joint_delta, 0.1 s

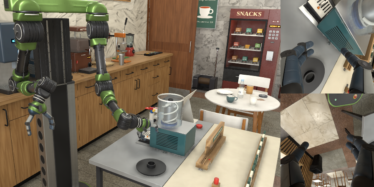R joints -3 -36 143 -41 -98 -91, 269 -284 1031, 18 0 -98, 3 100 1, 100, tips 0 -59 145, 12 58 147, -12 58 146. L joints -17 11 68 -76 -86 -106, 514 287 915, -10 66 -75, 57 65 50, 72, tips 0 45 146, 12 -44 147, -12 -44 147. Torso joints 773. Base. Camera 1527 -826 1623, -68 68 -29, 70 71 3

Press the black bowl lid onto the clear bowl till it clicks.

R500500500500500500501t500500500i500500500m500500500 L530531490664617491501t500500500i500500500m500500500 B500500500
